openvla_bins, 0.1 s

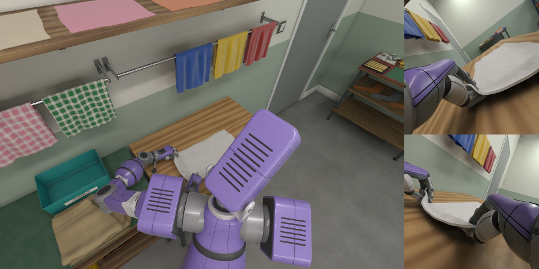R -57 254 1138, -10 8 99, 46 -88 12, 0, tips 15 42 122, 20 56 125, 4 58 125, -13 50 122. L -170 137 1236, 37 34 86, -69 72 1, 0, tips 17 -49 121, 25 -58 126, 4 -54 124, -13 -50 122. Base. Camera 1052, 2 -66 -75

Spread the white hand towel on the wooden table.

129 131 127 128 128 128 0 128 128 128 128 128 128 128 128 128 128 128 128 128 130 126 128 128 128 0 128 128 128 128 128 128 128 128 128 128 128 128 128 128 128
